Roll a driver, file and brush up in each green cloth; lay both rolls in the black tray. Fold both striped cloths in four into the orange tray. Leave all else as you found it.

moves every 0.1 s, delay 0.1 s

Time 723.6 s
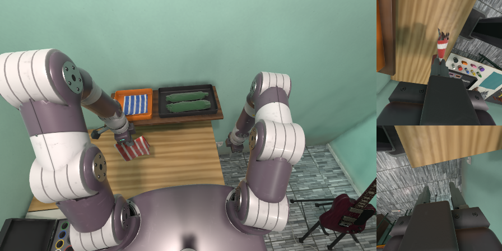C556 R559707347501600503489497599050e557580334 L435662337500600502525502403003e442544300 E494556

L489487519505508501500
L489487518505507501500
L489487517505506501500
L492492520504504501500
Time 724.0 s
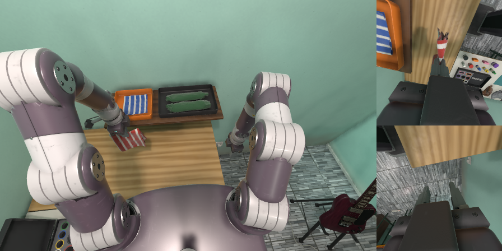C556 R559707347501600503489497599050e557580334 L430656346500600509513509401003e440543299 E494556

L496497521503502501500
L498499522504501501500
L498500522504500500500
L498499522504500500500
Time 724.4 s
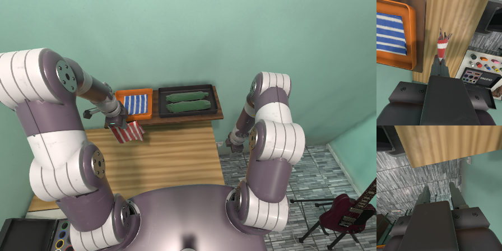C556 R559707347501600503489497599050e557580334 L428655356499599514510514402003e440546303 E494556

L498499520
L498499511502500500500
L499499502
hold
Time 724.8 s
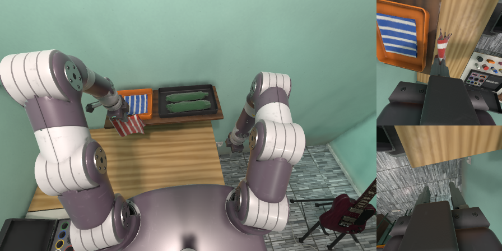C556 R559707347501600503489497599050e557580333 L427655363499599517511517402003e439548305 E494556

hold
L500499499
hold
hold
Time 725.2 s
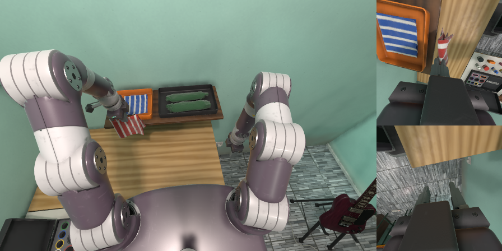C556 R559707347501600503489497599050e557580334 L427655363499599517511517402003e439548305 E494556

L501499500
hold
hold
hold
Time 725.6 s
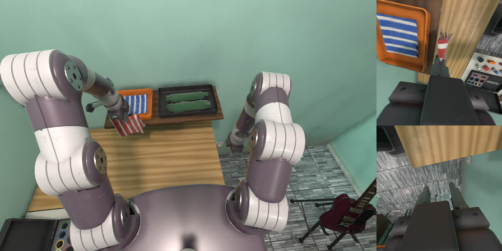C556 R559707347501600503489497599050e557580334 L428655363499599517511517402003e440548305 E494556

hold
hold
hold
hold
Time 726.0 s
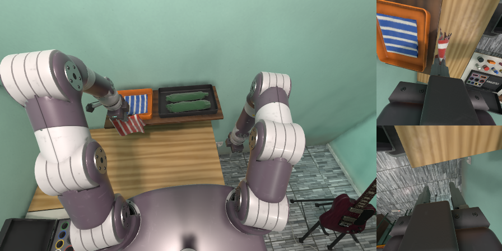C556 R559707347501600503489497599050e557580334 L428655363499599517511517402003e440548306 E494556

hold
hold
hold
hold
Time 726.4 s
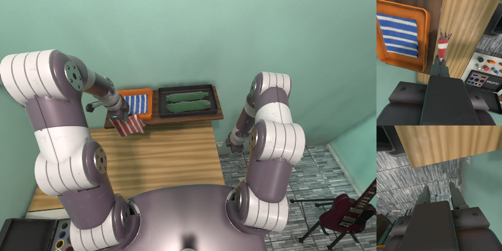C556 R559707347501600503489497599050e557580334 L428655363499599517511517402003e439548305 E494556

hold
hold
hold
hold
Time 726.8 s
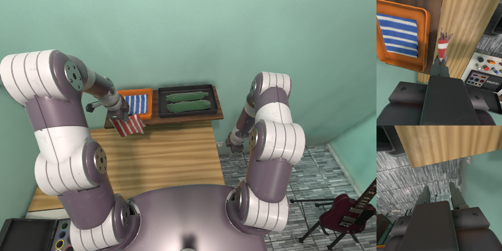C556 R559707347501600503489497599050e557580334 L428655363499599517511517402003e440548306 E494556

hold
hold
hold
hold
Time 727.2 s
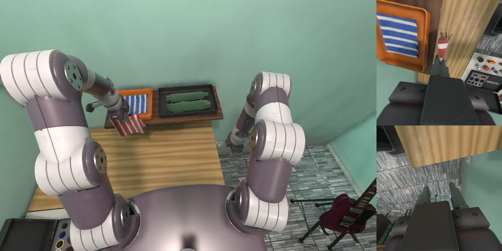C556 R559707347501600503489497599050e557580334 L428655363499599517511517402003e440548305 E494556

hold
hold
hold
hold
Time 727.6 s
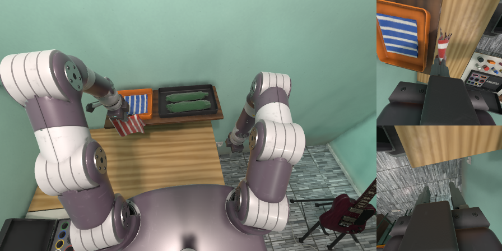C556 R559707347501600503489497599050e557580334 L428655363499599517511517402003e440548305 E494556

hold
hold
hold
hold
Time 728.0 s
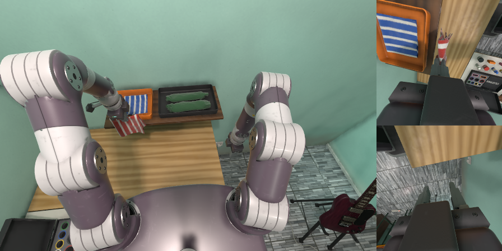C556 R559707347501600503489497599050e557580334 L428655363499599517511517402003e440548305 E494556

hold
hold
hold
L499502506
L499505513499500500500
